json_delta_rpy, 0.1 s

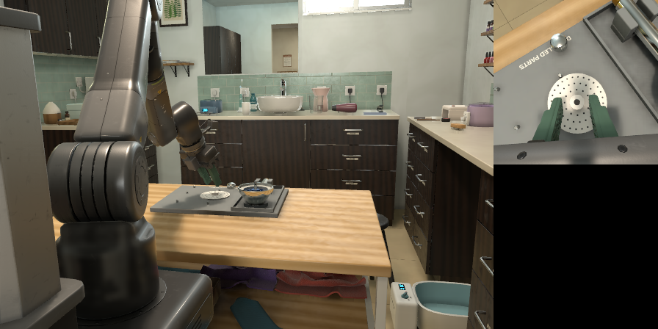R 689 49 63, 44 -22 -87, -44 -90 1, 32. Base. Camera -459 -353 360, 95 24 -20, 24 -97 -2

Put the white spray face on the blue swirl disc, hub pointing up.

{"arm": {"position": {"x": -0.3, "y": 0.2, "z": 0.0}}}
